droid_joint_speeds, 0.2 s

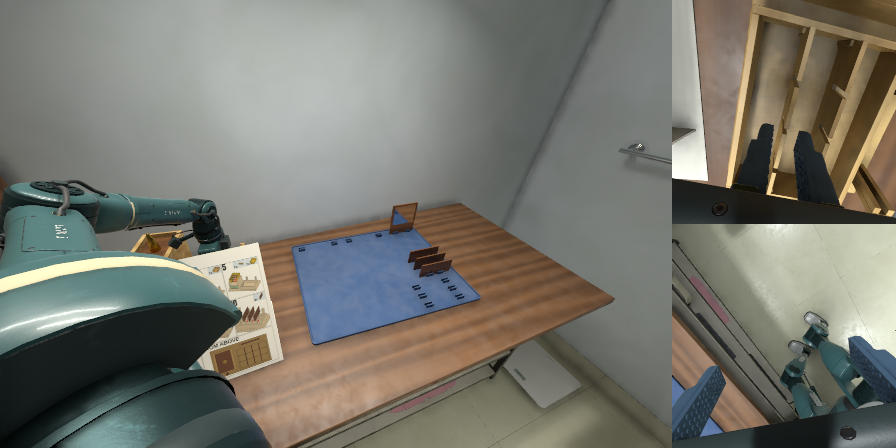R joints -19 130 36 113 -52 85 90, 370 -278 420, -1 -1 -100, -76 -65 1, 110. L joints 69 91 -102 67 -76 60 -64, 287 677 90, 0 0 -100, 60 80 0, 20. Torso joints 457. Base. Head 40 34. Camera 97 57 624, 63 53 -56, 64 -77 0

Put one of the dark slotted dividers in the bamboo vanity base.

[-0.01, 0.01, 0.00, -0.01, 0.00, 0.00, 0.00, 0.00, 0.19, 0.05, 0.33, 0.41, -0.41, 0.42, 0.70, 0.82, 0.000, 0.000, 0.000, 0.00, 0.00, 0.00]
